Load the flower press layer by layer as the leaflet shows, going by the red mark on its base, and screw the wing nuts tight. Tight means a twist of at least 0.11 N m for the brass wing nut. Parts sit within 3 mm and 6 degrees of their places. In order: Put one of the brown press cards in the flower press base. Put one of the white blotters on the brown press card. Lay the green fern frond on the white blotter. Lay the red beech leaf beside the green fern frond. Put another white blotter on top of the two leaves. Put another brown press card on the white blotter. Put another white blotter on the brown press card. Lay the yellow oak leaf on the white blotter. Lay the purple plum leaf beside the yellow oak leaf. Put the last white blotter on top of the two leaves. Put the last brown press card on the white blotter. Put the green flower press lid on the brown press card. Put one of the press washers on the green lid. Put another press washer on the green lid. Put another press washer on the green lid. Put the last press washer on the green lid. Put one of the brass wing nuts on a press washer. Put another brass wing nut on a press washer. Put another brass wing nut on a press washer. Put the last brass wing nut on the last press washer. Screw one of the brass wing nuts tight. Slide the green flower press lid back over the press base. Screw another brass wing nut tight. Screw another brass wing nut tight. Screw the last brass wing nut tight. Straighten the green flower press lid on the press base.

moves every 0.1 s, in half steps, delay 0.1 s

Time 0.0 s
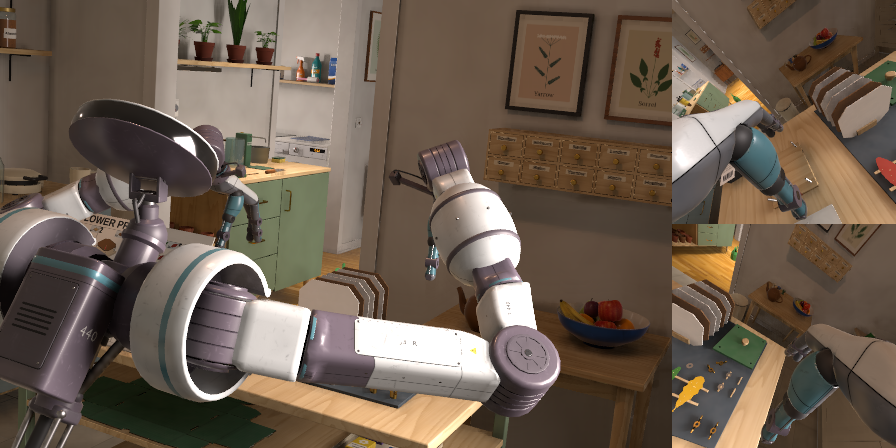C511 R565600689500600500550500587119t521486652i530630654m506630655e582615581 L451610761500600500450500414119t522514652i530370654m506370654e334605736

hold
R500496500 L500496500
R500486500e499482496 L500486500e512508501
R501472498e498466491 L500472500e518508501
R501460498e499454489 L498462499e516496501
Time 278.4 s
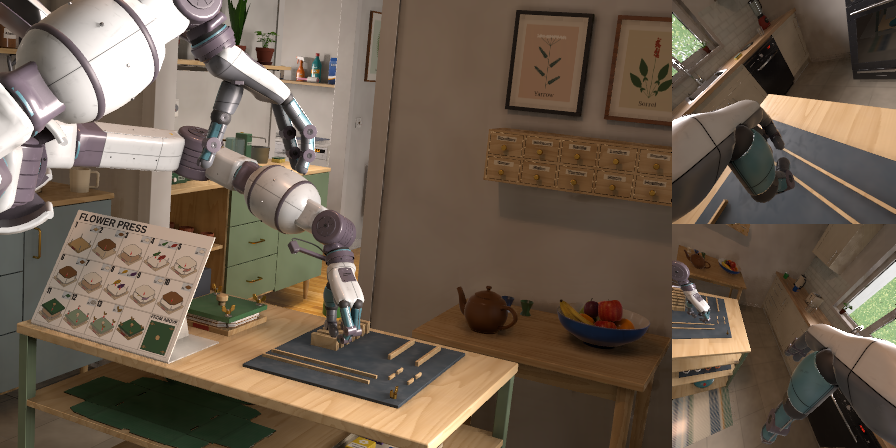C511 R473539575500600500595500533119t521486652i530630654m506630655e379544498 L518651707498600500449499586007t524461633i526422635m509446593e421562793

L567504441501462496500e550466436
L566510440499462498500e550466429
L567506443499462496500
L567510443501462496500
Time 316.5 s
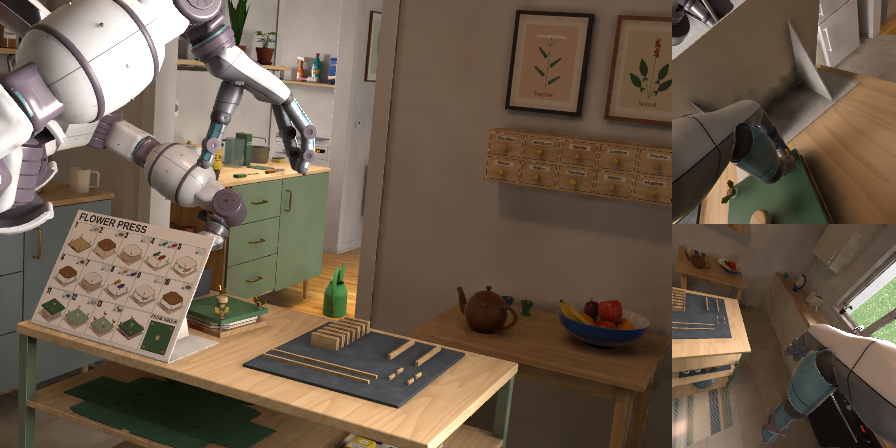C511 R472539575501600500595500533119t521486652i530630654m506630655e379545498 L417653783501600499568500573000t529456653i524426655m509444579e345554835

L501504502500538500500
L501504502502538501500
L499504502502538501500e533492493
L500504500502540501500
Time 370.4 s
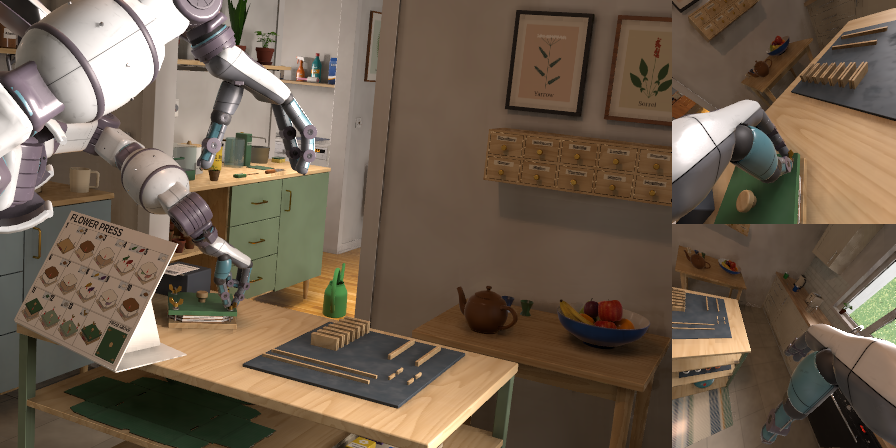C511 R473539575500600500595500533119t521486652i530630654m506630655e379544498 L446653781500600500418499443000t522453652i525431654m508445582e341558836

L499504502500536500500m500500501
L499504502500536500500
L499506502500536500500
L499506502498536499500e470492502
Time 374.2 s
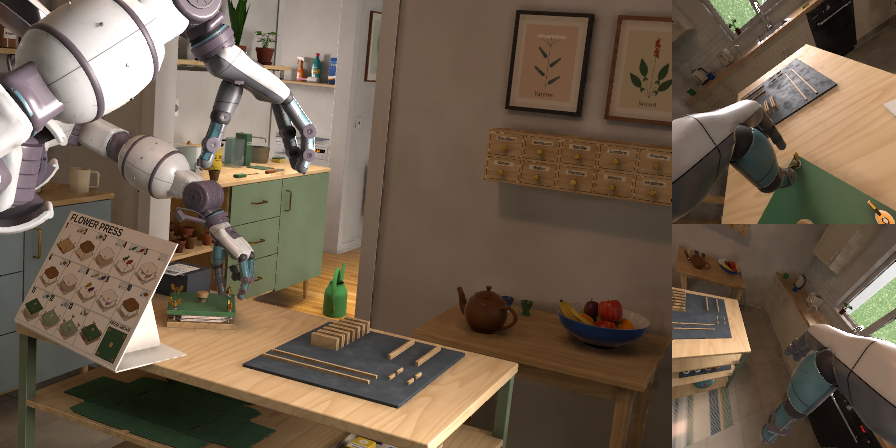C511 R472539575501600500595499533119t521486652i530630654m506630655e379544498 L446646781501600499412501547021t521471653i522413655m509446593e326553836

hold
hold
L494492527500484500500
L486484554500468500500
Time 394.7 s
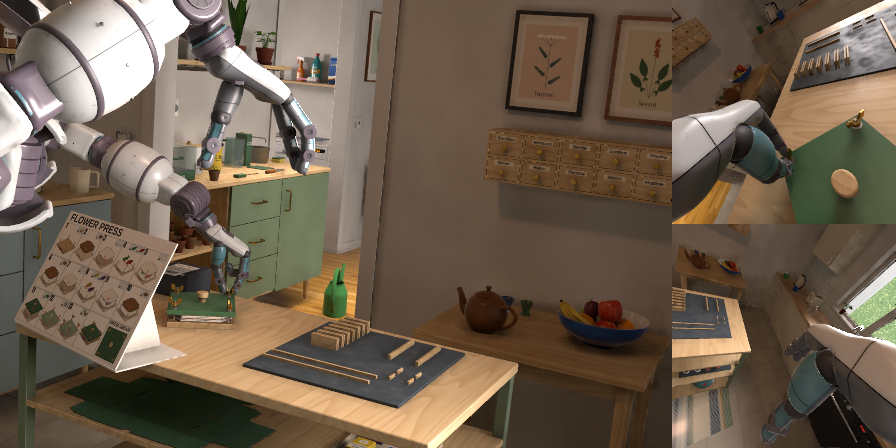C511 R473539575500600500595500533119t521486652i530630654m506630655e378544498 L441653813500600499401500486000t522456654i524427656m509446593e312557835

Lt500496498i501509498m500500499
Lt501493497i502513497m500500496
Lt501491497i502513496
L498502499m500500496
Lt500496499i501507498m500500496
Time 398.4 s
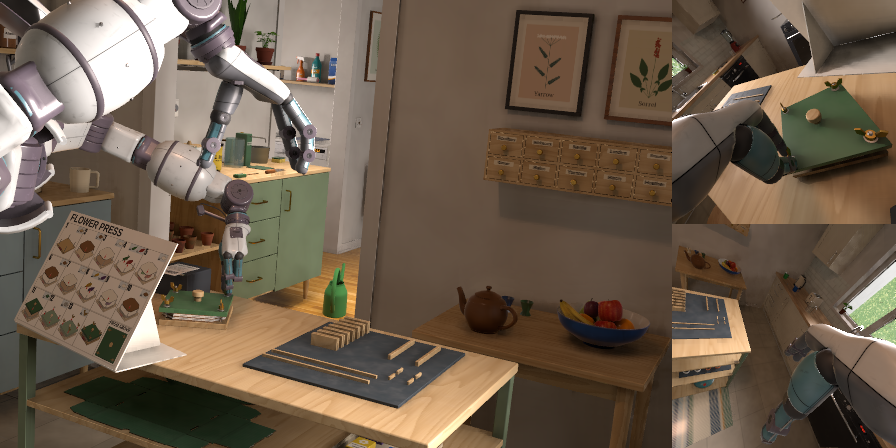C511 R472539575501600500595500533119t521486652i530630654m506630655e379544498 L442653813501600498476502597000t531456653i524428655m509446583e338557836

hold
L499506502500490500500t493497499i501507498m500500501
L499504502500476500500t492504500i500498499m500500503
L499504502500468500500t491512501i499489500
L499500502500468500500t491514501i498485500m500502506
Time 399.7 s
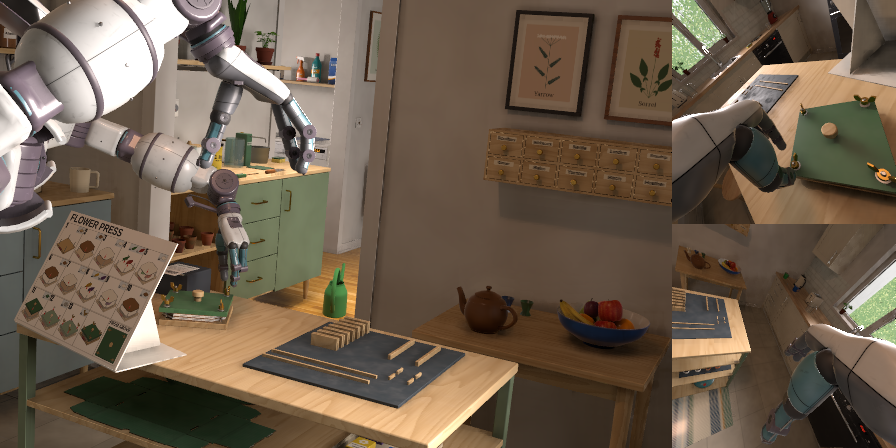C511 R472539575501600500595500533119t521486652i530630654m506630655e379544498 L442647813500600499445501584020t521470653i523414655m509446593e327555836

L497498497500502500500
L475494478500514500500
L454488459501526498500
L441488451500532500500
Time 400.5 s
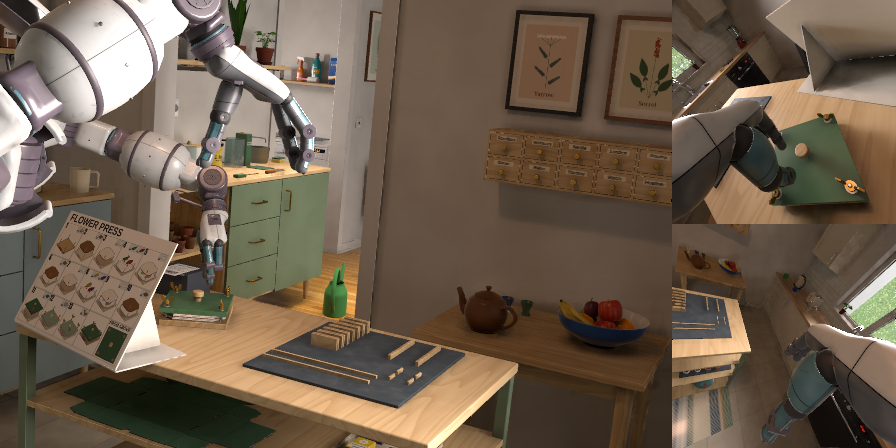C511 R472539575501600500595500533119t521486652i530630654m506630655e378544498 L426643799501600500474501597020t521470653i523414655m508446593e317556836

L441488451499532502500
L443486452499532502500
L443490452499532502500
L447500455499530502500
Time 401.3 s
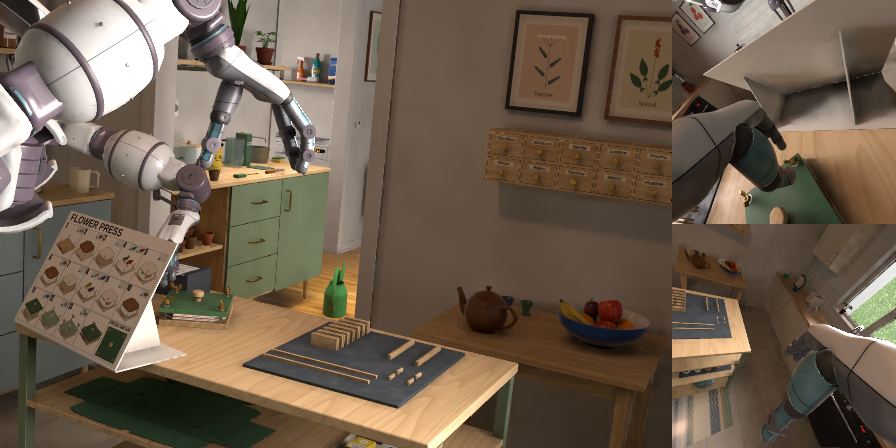C511 R472539575501600500595500533119t521486652i530630654m506630655e379544498 L405643781501600499516501599020t521470653i523414655m508446593e313556835

hold
hold
L498500499
hold
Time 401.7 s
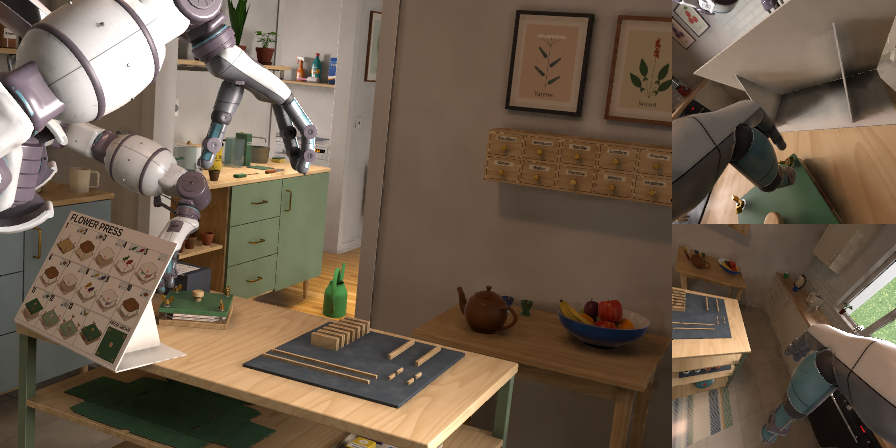C511 R473539575501600500595500533119t521486652i530630654m506630655e379544498 L405646781500600499517501598020t521470653i523414655m508446593e314556835

hold
hold
L501520502
L499534504
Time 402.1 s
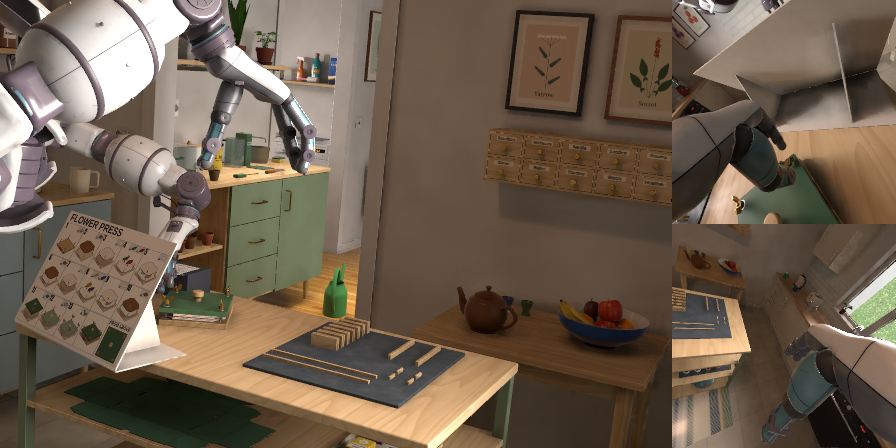C511 R473539575501600500595500533119t521486652i530630654m506630655e379544498 L405648781500600499517501598020t521470653i523414655m508446593e314556835

L496526505
L494508507500498500500
L491500508
L491500508
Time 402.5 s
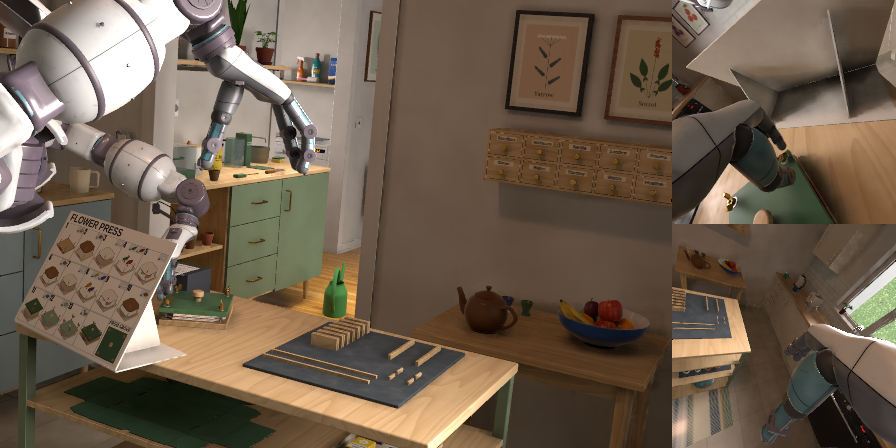C511 R473539575501600500595500533119t521486652i530630654m506630655e379544498 L404650782500600499516501599020t521470653i523414655m508446593e313557835

L495500511
L497500512
L499500512
L500500513
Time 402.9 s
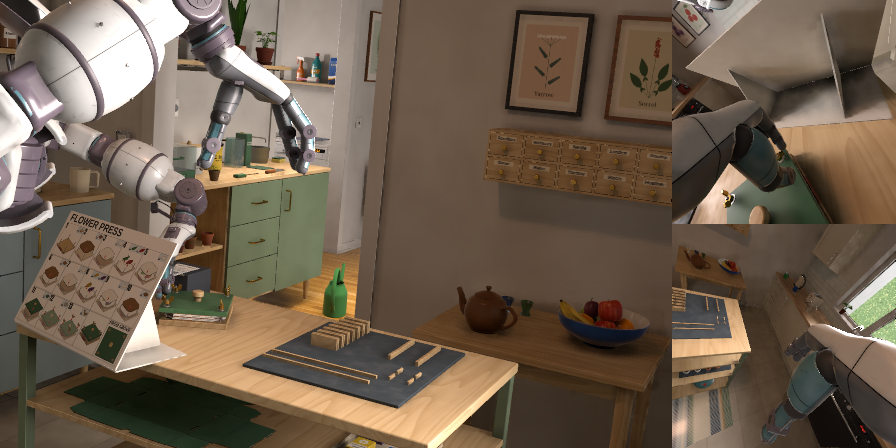C511 R473539575500600500595500533119t521486652i530630654m506630655e379544498 L403650785500600499516501599020t521470653i523413655m508446593e312557835

L502500513
L504500514
L510500515i500502499
L514500517
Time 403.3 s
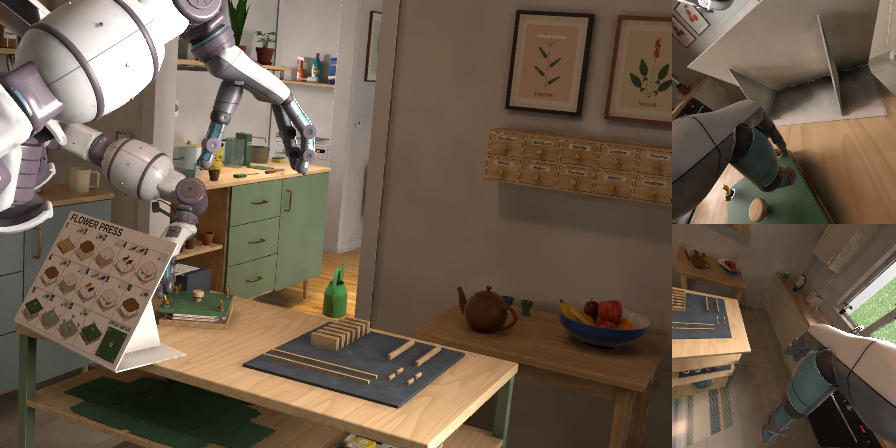C511 R472539575501600500595500533119t521486652i530630654m506630655e379544498 L404650788500600499516501599020t521470653i523413655m508446593e312557835

L519502514
L522500511e522492502
L524500505i499502500
L525500499
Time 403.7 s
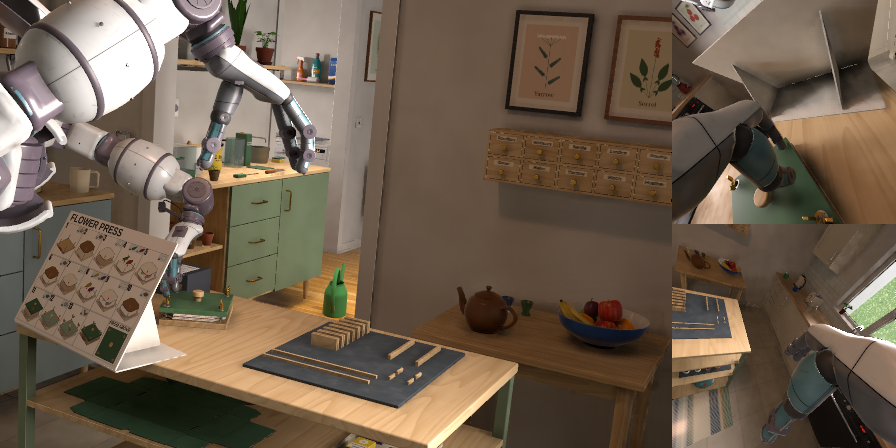C511 R472539575501600500595500533119t521486652i530630654m506630655e379544498 L408650790500600499516501599020t521470653i523414654m508446593e317556836

L520502495i499501500
L517500492
L513500491i499499500
L509500492i499498500
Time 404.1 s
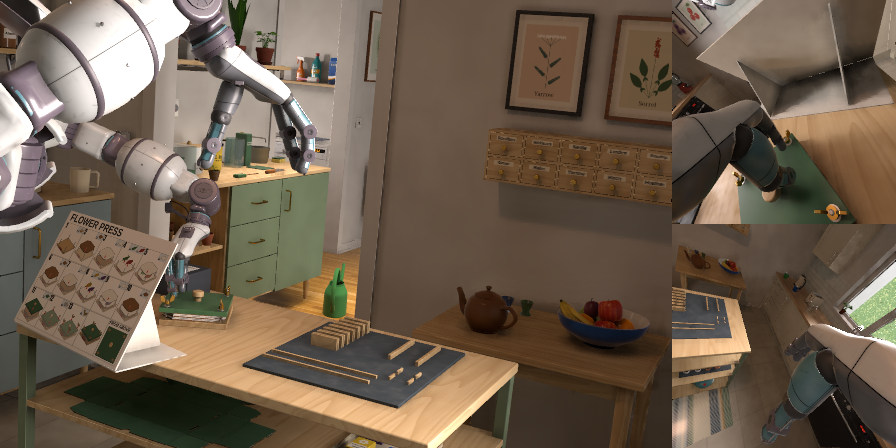C511 R473539575500600500595500533119t521486652i530630654m506630655e379544498 L412651789500600499517501599019t521470654i523416654m508446593e321556836

L507500492
L505500489
L505500489i499497501
L503500488
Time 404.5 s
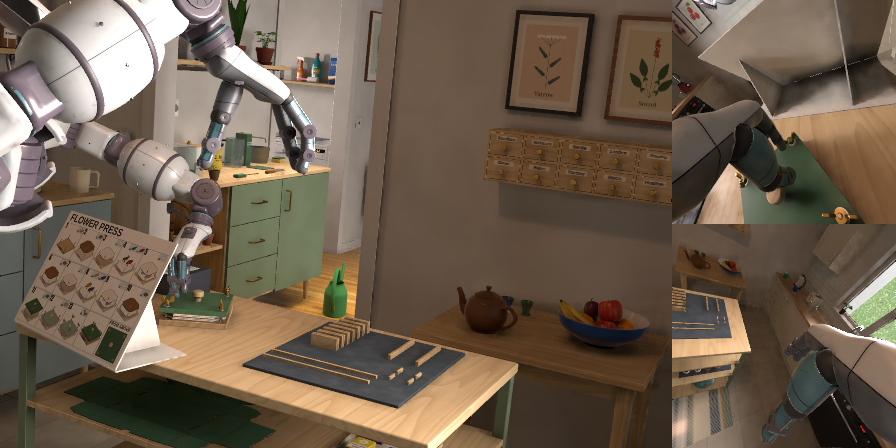C511 R472539575500600500595500533119t521486652i530630654m506630655e379544498 L413650787500600499516501599019t521470654i523415654m508446593e322556836

L502502486i499497501
L498502485i499497500
L494500486
L492500485
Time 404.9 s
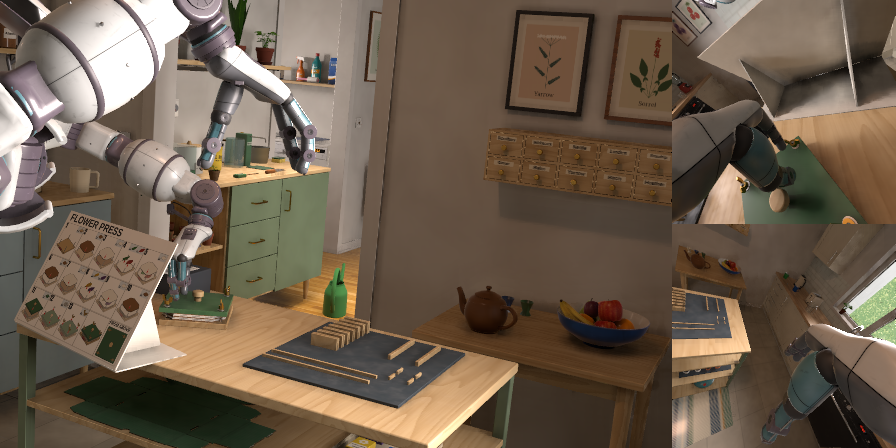C511 R473539575500600500595500533119t521486652i530630654m506630655e379544498 L413651784500600499516501599020t521470654i522414655m508446593e323556836

L488500484
L484500485
L480500490
L477500493
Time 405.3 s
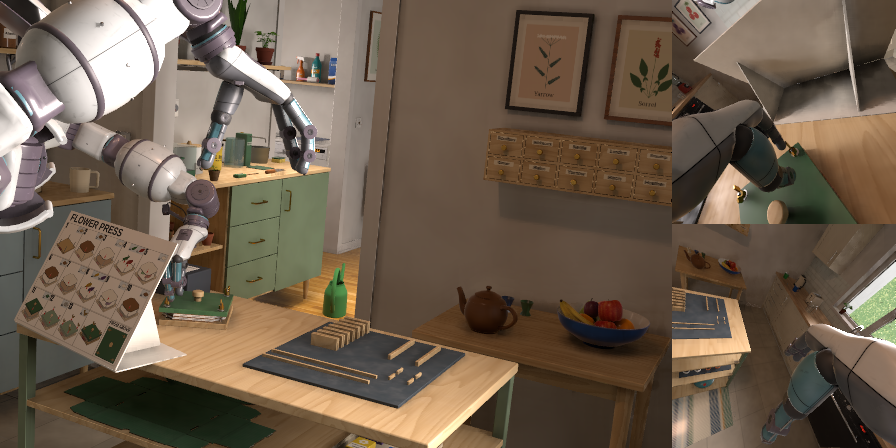C511 R473539575500600500595500533119t521486652i530630654m506630655e378544498 L410651781500600499516501599021t521470654i522413655m508446593e320557836

L476500497
L479500502
L481500507i499500500
L485500508i500501500
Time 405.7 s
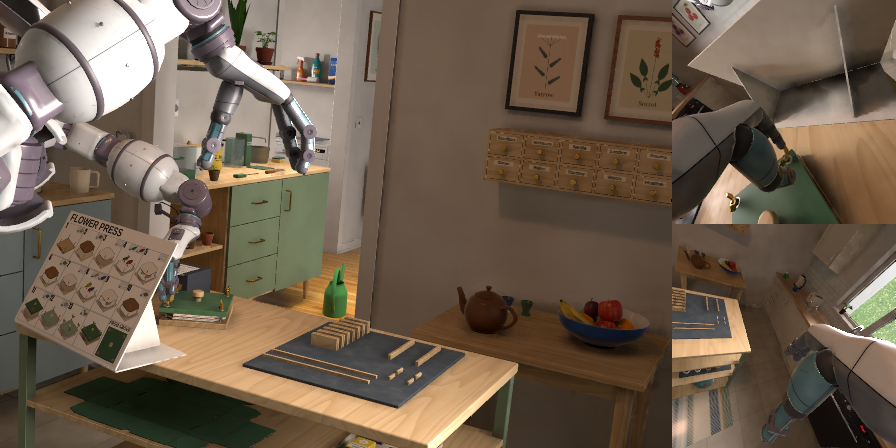C511 R473539575500600500595500533119t521486652i530630654m506630655e378544498 L405651781500600499516501599021t521470654i522411655m508446593e315557836

L489502509i500502500
L493500510i500503500
L495500511
L497500512i500504499
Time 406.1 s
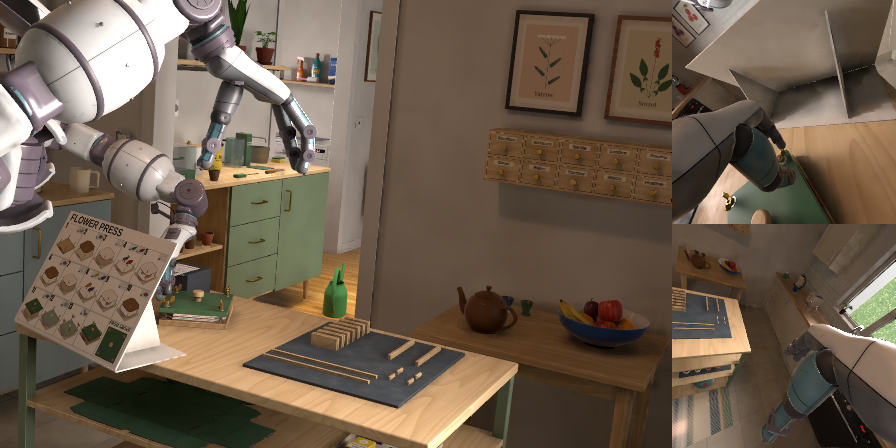C511 R473539575500600500595500533119t521486652i530630654m506630655e378544498 L403651783500600499516501599021t521470654i522411655m508446593e313557835

L497500512
L499500512i500504499
L500500513
L502500513
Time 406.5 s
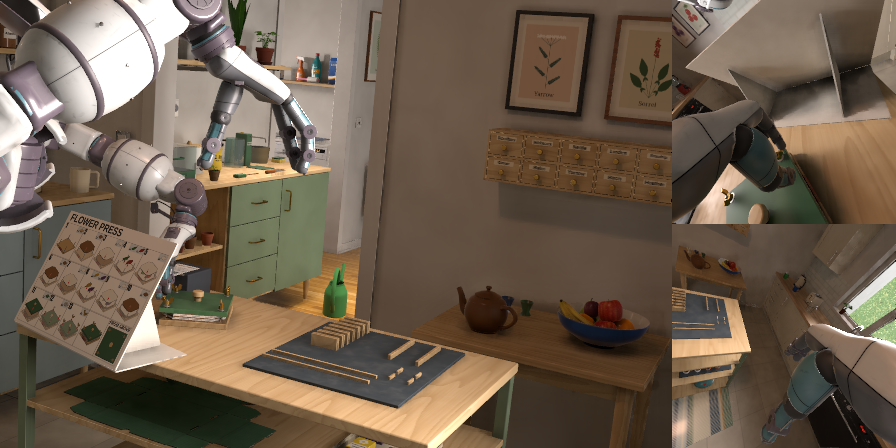C511 R473539575501600500595500533119t521486652i530630654m506630655e378544498 L403651786500600499516501599020t521470654i522413655m508446593e312557835

L506500514
L510500515i500503500
L514502515
L519502514
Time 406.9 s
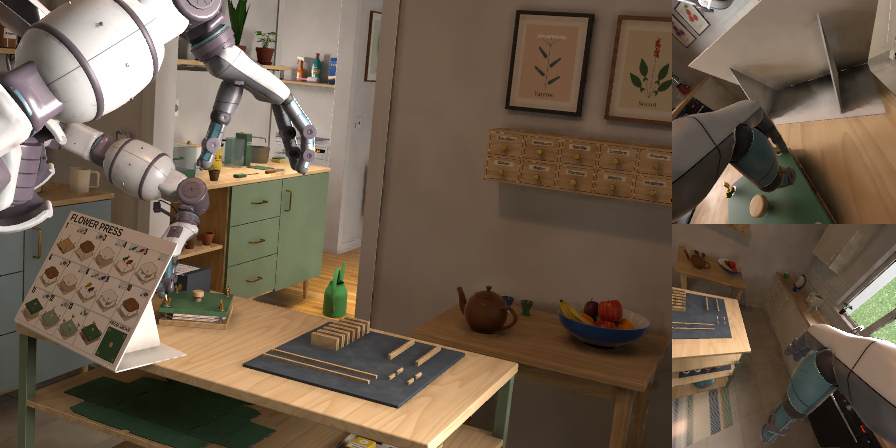C511 R472539575501600500595500533119t521486652i530630654m506630655e379544498 L405651789500600499516501599020t521470654i522414655m508446593e313557835

L522500511i500503499e524490503
L524500505e524490503
hold
hold
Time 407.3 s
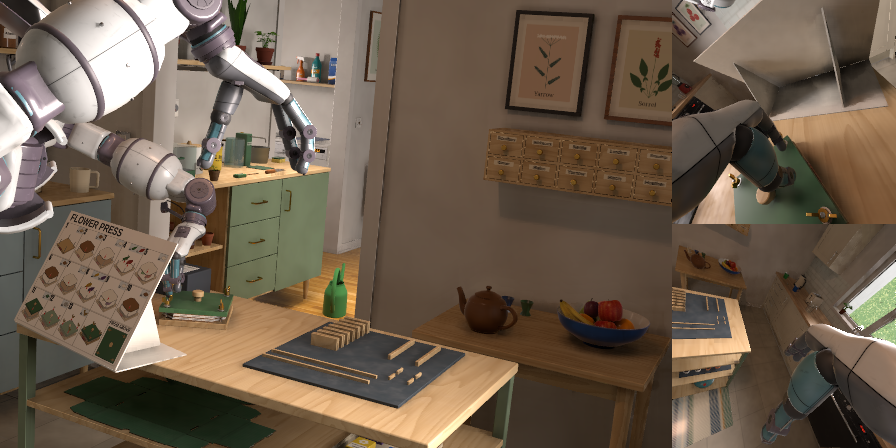C511 R473539575501600500595500533119t521486652i530630654m506630655e379544498 L409651790500600499516501599019t521470654i523417654m508446593e317556836

L500500500i499499500
hold
Li499498501
L507502496
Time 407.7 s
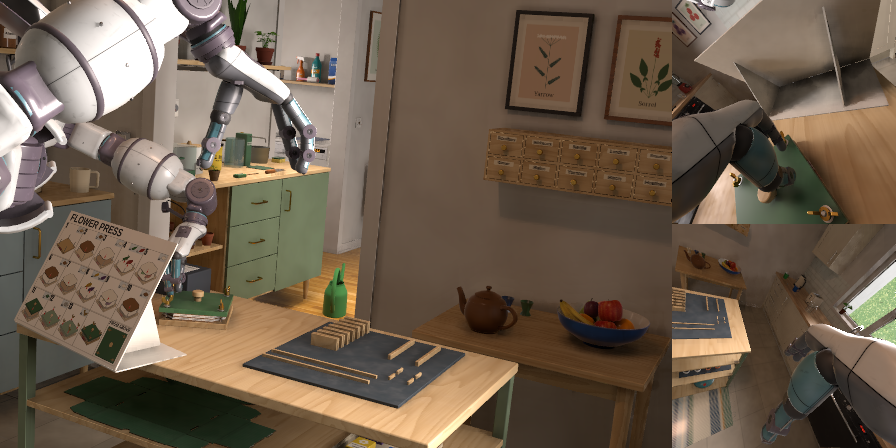C511 R472539575501600500595500533119t521486652i530630654m506630655e379544498 L409651790500600499516501599019t521470654i523416654m508446593e318556836

L514502494i499497501
L517500492i499497500
L515500492
L509500490
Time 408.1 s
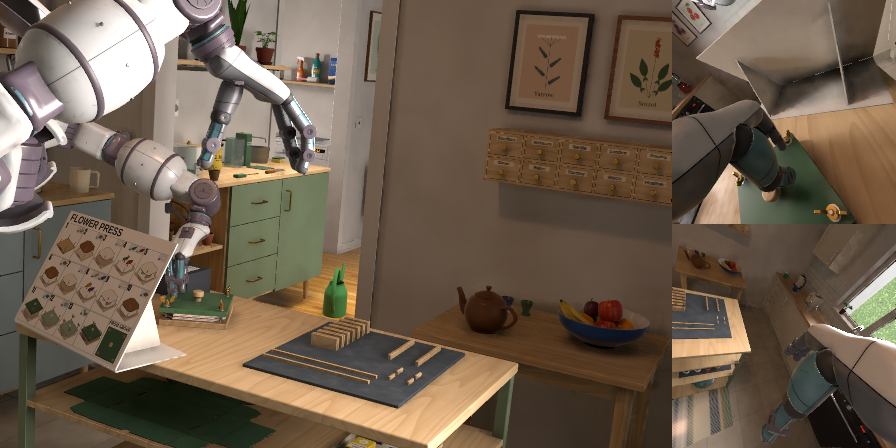C511 R473539575500600500595500533119t521486652i530630654m506630655e379544498 L412651789500600499517501599019t521470654i522415655m508446593e321556836

L505500491i499497500
L505500491
L505500489
L504500487
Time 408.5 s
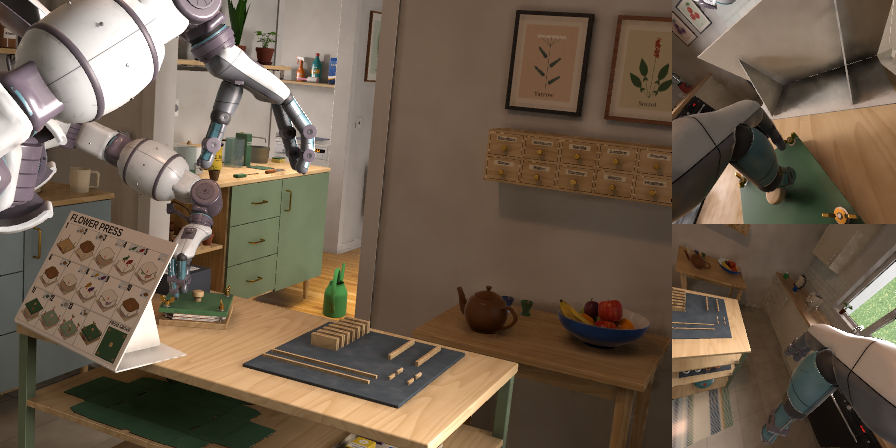C511 R472539575501600500595500533119t521486652i530630654m506630655e379544498 L413651786500600499516501599020t521470654i522414654m508446593e323556836

L502500486
L498500487
L496500486i499497501
L492500485
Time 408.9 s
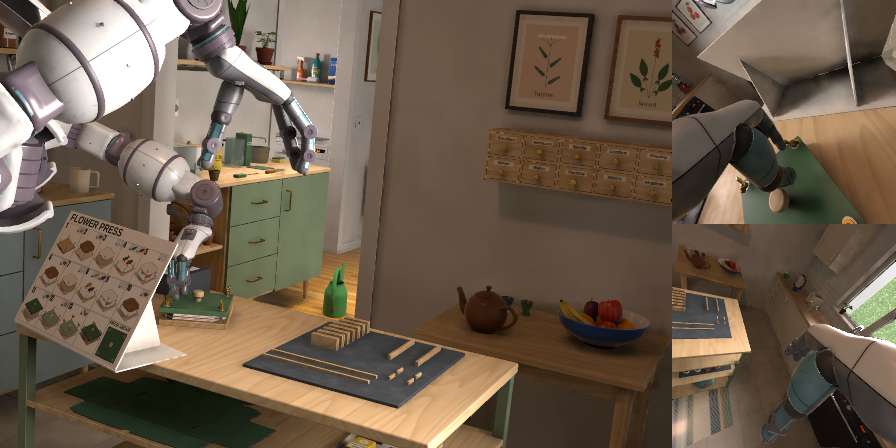C511 R473539575500600500595500533119t521486652i530630654m506630655e379544498 L413651783500600499516501599020t521470654i522414655m508446593e323556836

L488500484
L483500487
L480500490i499498500
L477500493
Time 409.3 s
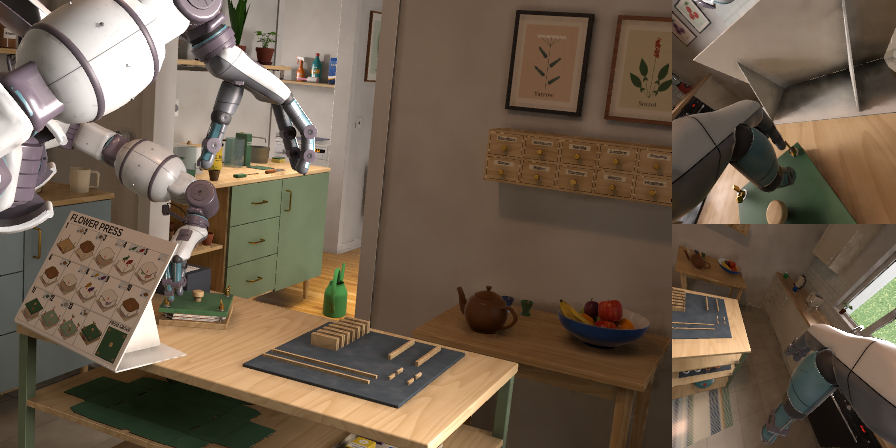C511 R473539575500600500595500533119t521486652i530630654m506630655e379544498 L409651781500600499516501599021t521470654i522412655m508446593e320556836

L476502497
L478502504i500500499
L481500507i500501499
L485500508i500502499
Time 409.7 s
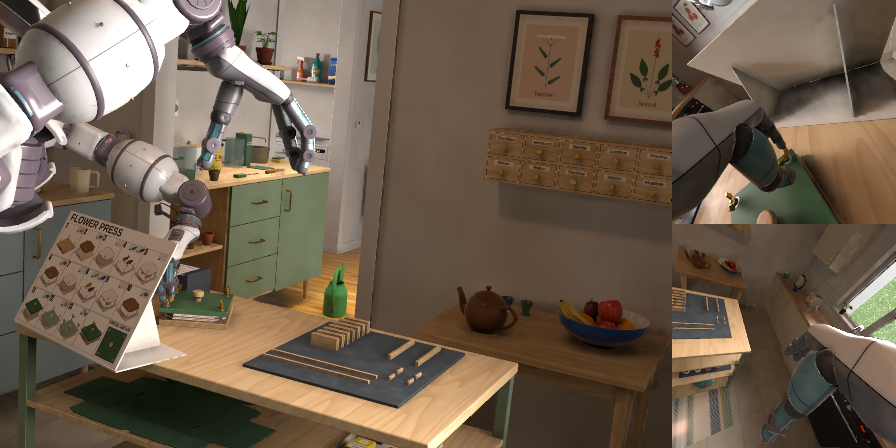C511 R473539575500600500595500533119t521486652i530630654m506630655e379544498 L405651781500600499516501599021t521470654i522411655m508446593e315557836

L490500507i500503500
L493500508
L495500511i500503500
L495500511i500504500
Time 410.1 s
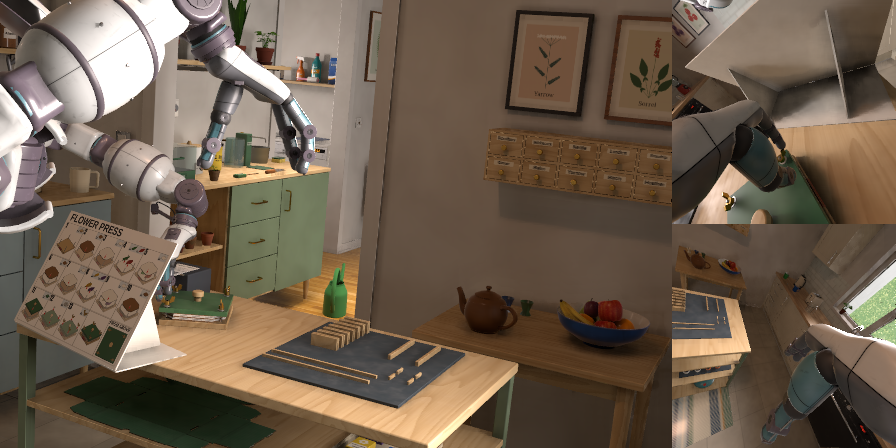C511 R473539575500600500595500533119t521486652i530630654m506630655e379544498 L404651783500600499516501599021t521470654i522412655m508446593e313557835

L497500512
L499502512i500504499
L500502513i500504499
L502500515
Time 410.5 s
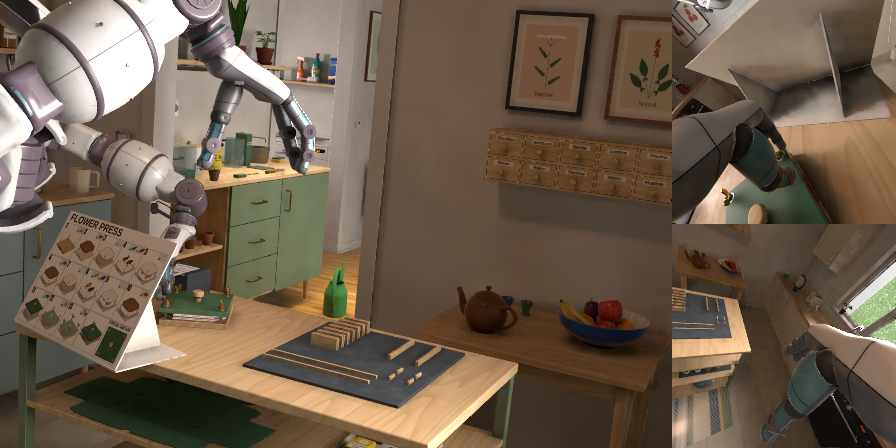C511 R473539575500600500595500533119t521486652i530630654m506630655e379544498 L403651786500600499516501599020t521470654i522414655m508446593e312557835

L506500516
L512500516
L516500515
L519500512
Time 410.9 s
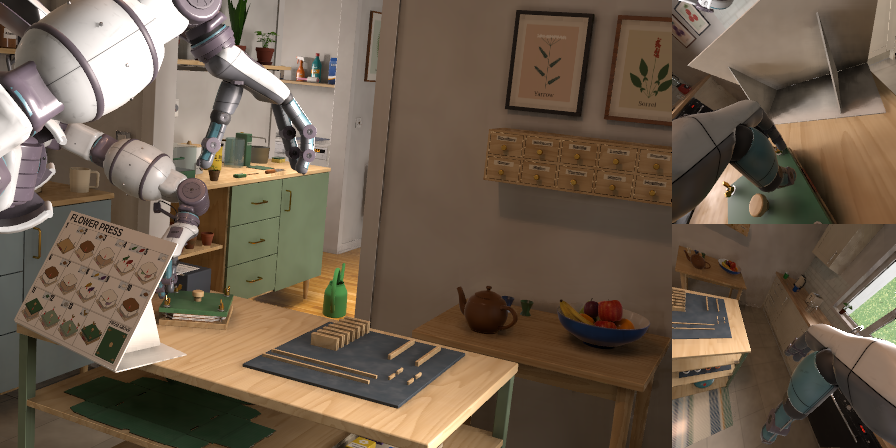C511 R472539575501600500595500533119t521486652i530630654m506630655e379544498 L405651789500600499516501599020t521470654i522414655m508446593e313557835

L522500509e522494502
L524500503e529492502
L523500499
L520502495
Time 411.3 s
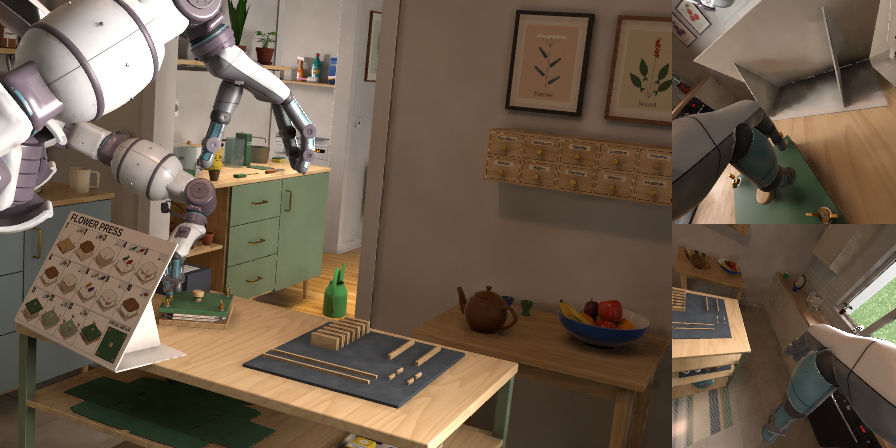C511 R473539575500600500595500533119t521486652i530630654m506630655e379544498 L410651790500600499516501599019t521470654i523416654m508446593e319556836

L515502492i499499500
L511500491
L509500492i499497501
L507500492
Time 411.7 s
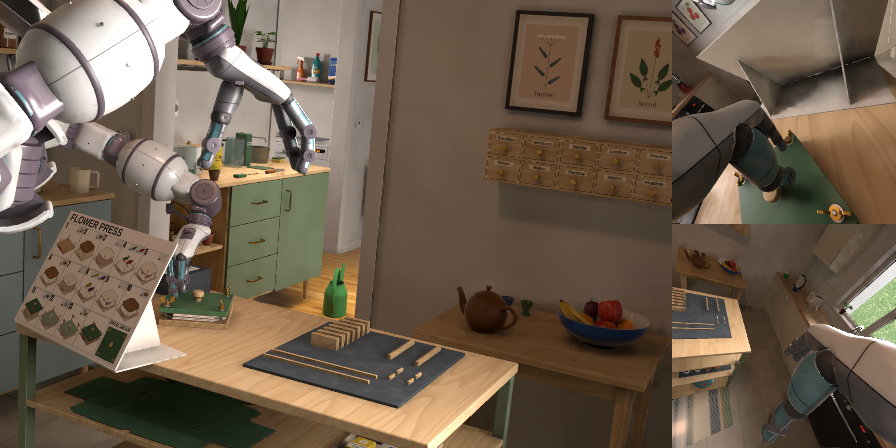C511 R473539575500600500595500533119t521486652i530630654m506630655e379544498 L413651788500600499517501599019t521470654i523416654m508446593e322556836

L505500489i499497501
L503500488i499497500
L501500488
L500500485i499497500
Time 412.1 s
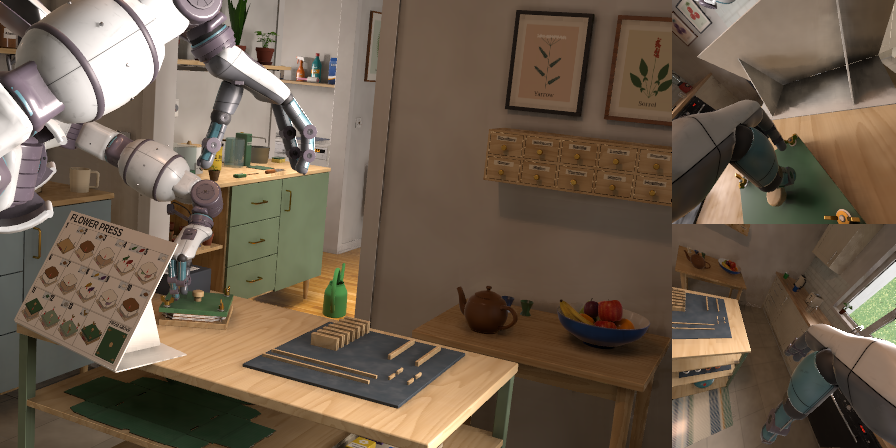C511 R473539575500600500595500533119t521486652i530630654m506630655e379544498 L413651786500600499516501599019t521470654i523415655m508446593e323556836

L498500485
L496500486i499496500
L492500485
L487500486
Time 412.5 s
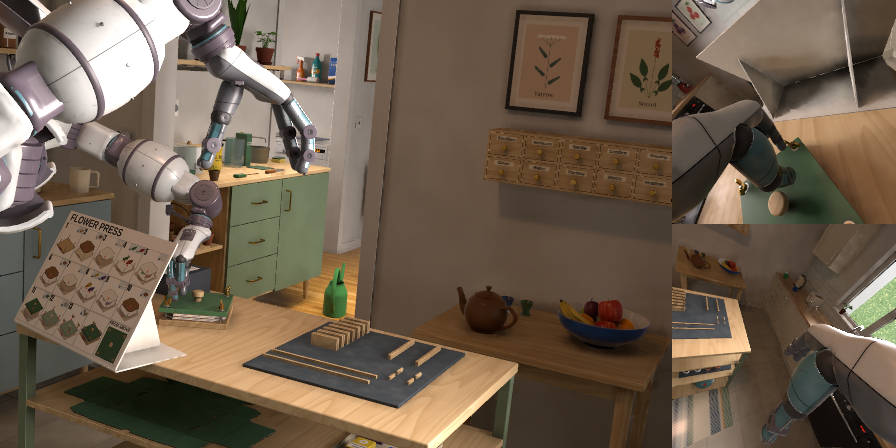C511 R473539575500600500595500533119t521486652i530630654m506630655e379544498 L412651782500600499516501599020t521470654i522413655m508446593e323556836

L485500487
L488500490
L495500496
hold
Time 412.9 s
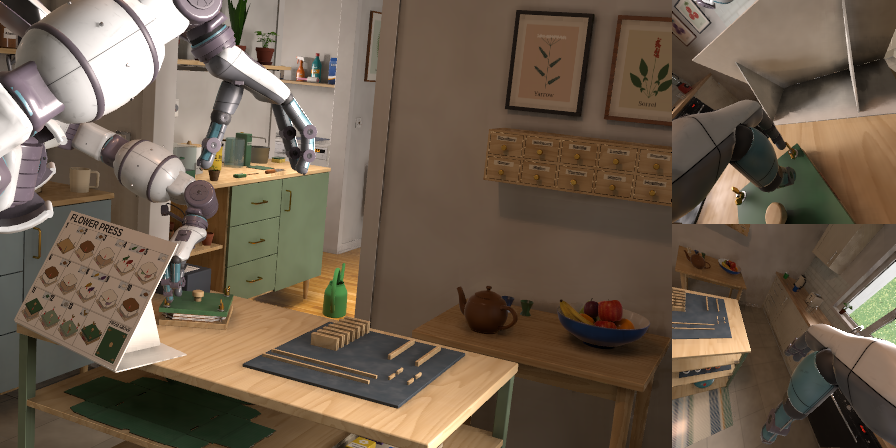C511 R472539575500600500595500533119t521486652i530630654m506630655e379544498 L410651781500600499516501599021t521470654i522412655m508446593e321557836

hold
L488502499i499500501
L478502496
L475500499i500501500
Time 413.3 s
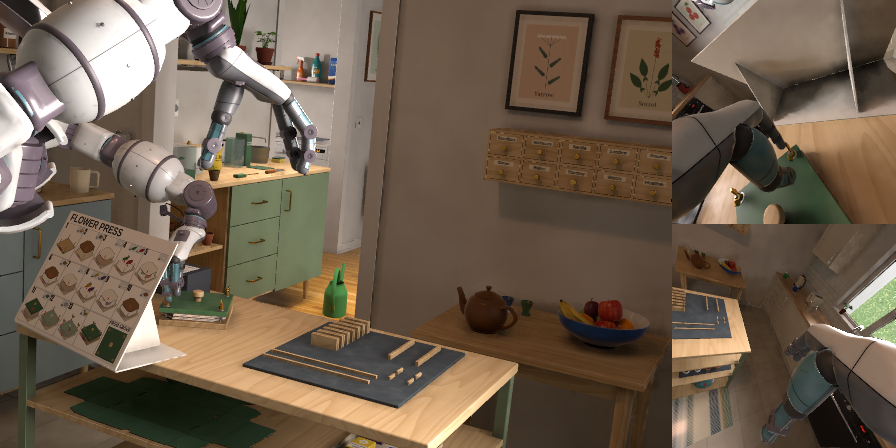C511 R473539575500600500595500533119t521486652i530630654m506630655e379544498 L408651780500600499516501599021t521470654i522411656m508446593e319557836

L478500504
L484500506i500503499
L488500507
L491500510i500503500
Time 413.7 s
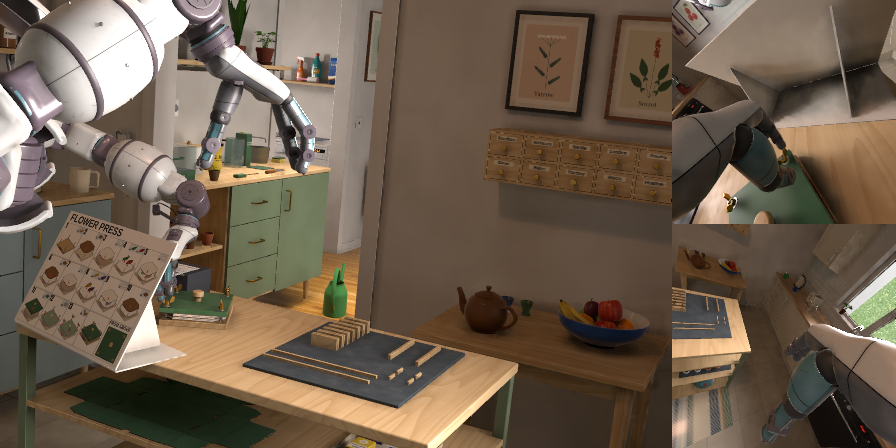C511 R472539575501600500595500533119t521486652i530630654m506630655e379544498 L405651781500600499516501599021t521470654i522412655m508446593e314557835

L493500510
L495500511i500503500
L495500511i500504499
L497502512
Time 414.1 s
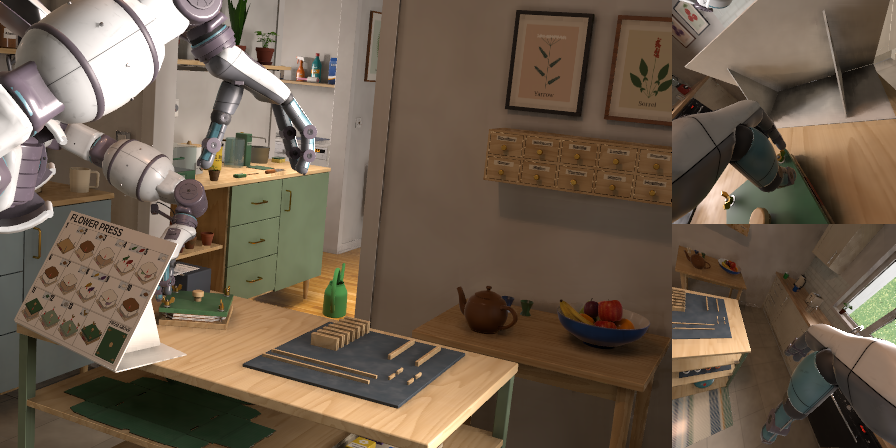C511 R473539575500600500595500533119t521486652i530630654m506630655e379544498 L403651784500600499516501599020t521470654i522413655m508446593e312557835

L499502512
L500500513
L504500514
L508500515
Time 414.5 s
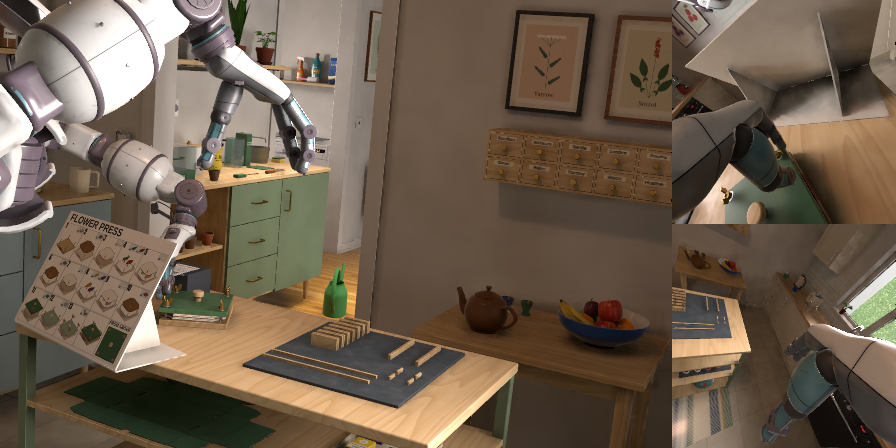C511 R473539575501600500595500533119t521486652i530630654m506630655e379544498 L403651786500600499516501599020t521470654i522414655m508446593e312557835

L512500516
L516500515
L519500512
L522500509e522494502
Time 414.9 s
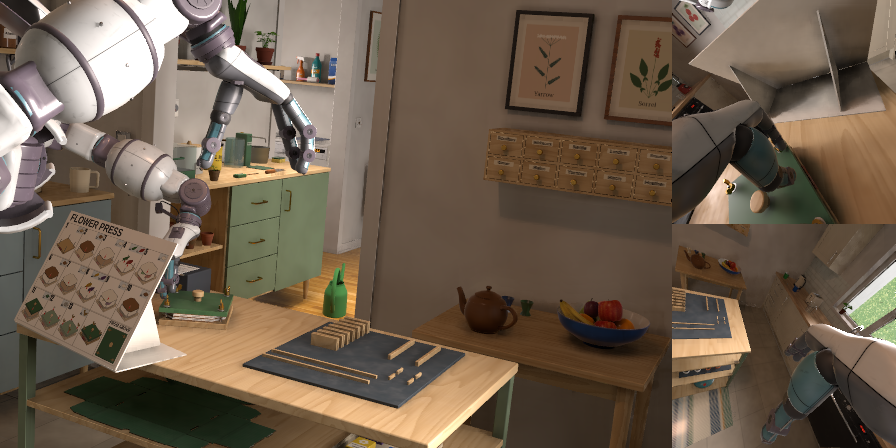C511 R472539575501600500595500533119t521486652i530630654m506630655e379544498 L406651789500600499516501599020t521470654i522415655m508446593e315557835

L524500503i500501500e529490502
L523500499
L520500495
L515502492i499499500
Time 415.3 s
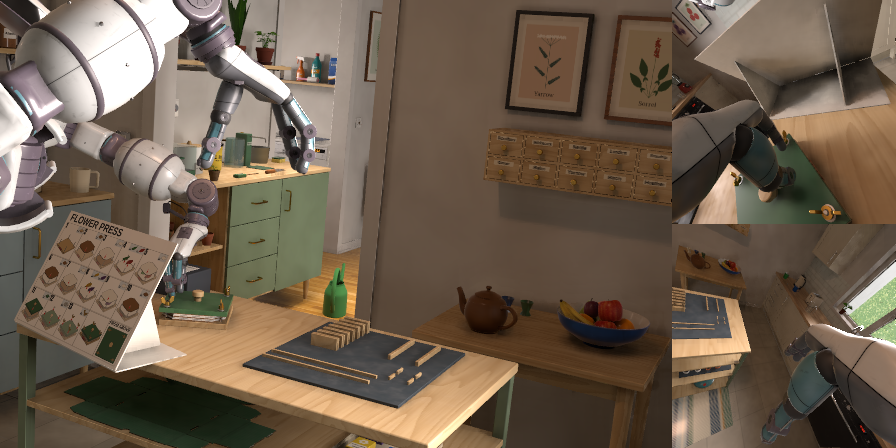C511 R473539575500600500595500533119t521486652i530630654m506630655e379544498 L411651789500600499517501599019t521470654i523416654m508446593e320556836

L511500491i499498500
L507500492
L505500491i499497500
L505500489
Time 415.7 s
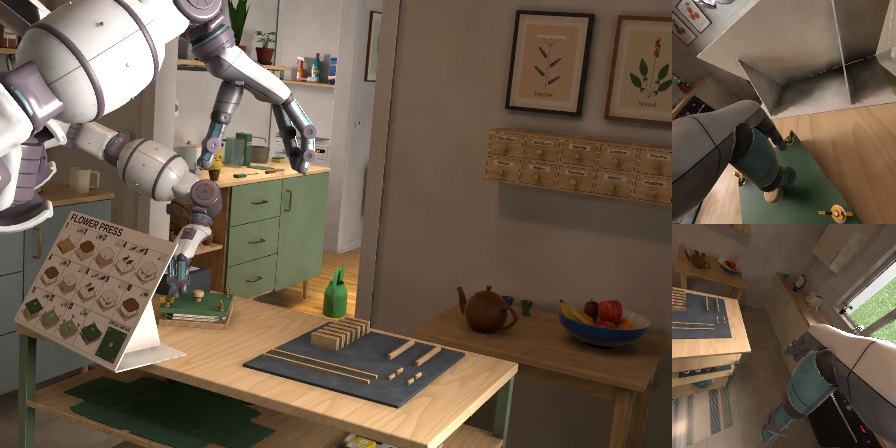C511 R472539575501600500595500533119t521486652i530630654m506630655e379544498 L413651787500600499516501599019t521470654i523416654m508446593e322556836

L503500488i499496501
L501502488
L500502485
L498500485i499497500
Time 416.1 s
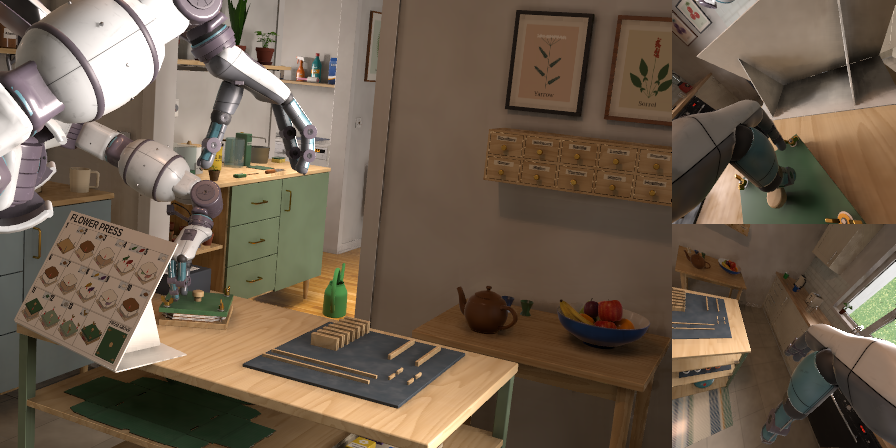C511 R473539575500600500595500533119t521486652i530630654m506630655e379544498 L413651785500600499516501599020t521470654i522414655m508446593e323556836

L496500486
L492500485
L486500483
L481500486
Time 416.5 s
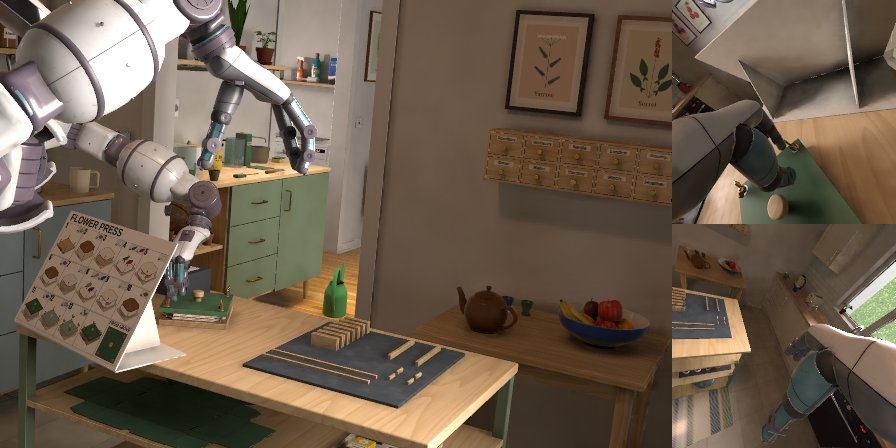C511 R473539575500600500595500533119t521486652i530630654m506630655e379544498 L412651782500600499516501599020t521470654i522413655m508446593e322556836

L478500491
L476500495
L477500500
L480500505
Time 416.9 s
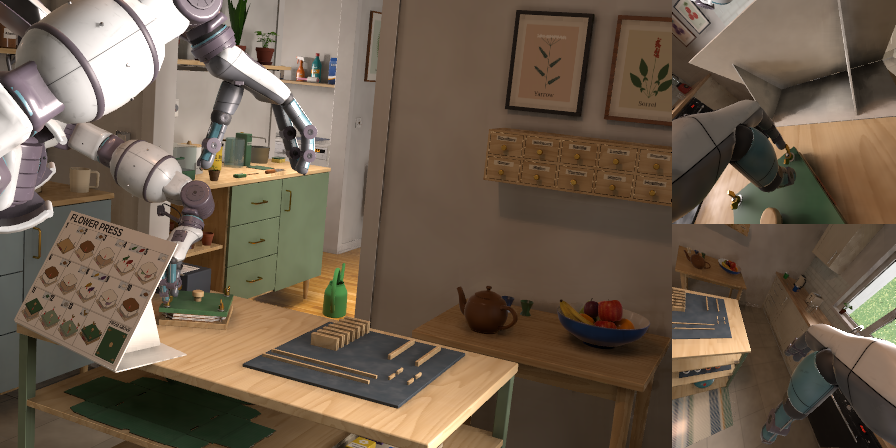C511 R473539575500600500595500533119t521486652i530630654m506630655e378544498 L407651780500600499516501599021t521470654i522411655m508446593e317557836

L484502506i500501500
hold
Li500502500
L506504495i500503500
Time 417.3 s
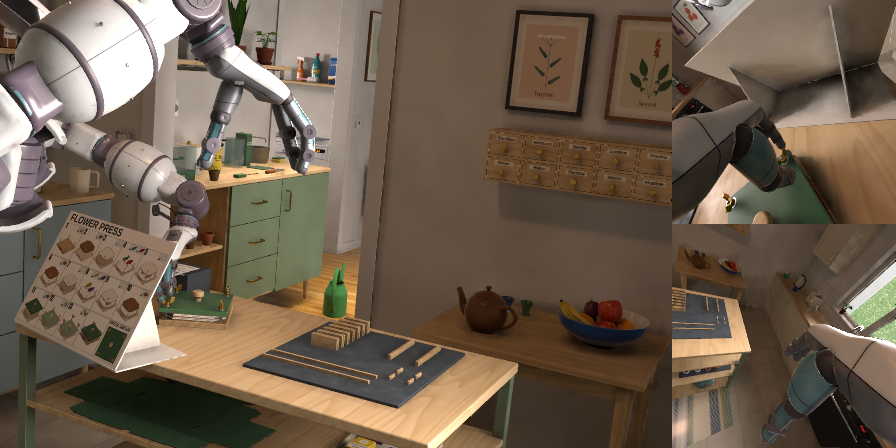C511 R472539575501600500595500533119t521486652i530630654m506630655e378544498 L405652781500600499516501599021t521470654i522411655m508446593e315557836

L509508490
L510510486
L508508486
L505504491
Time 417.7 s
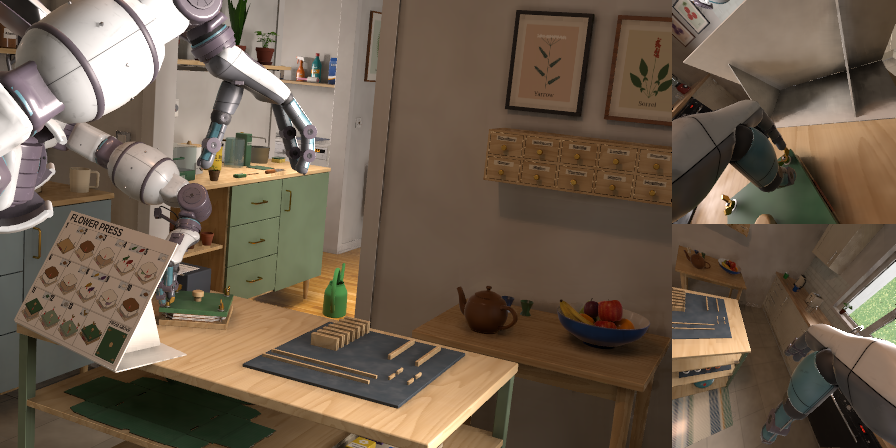C511 R473539575500600500595500533119t521486652i530630654m506630655e379544498 L407653779500600499516501599020t521470654i522413655m508446593e319557836

hold
hold
L500500500
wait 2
Lt500496500i501505500
Lt500494500i501506500
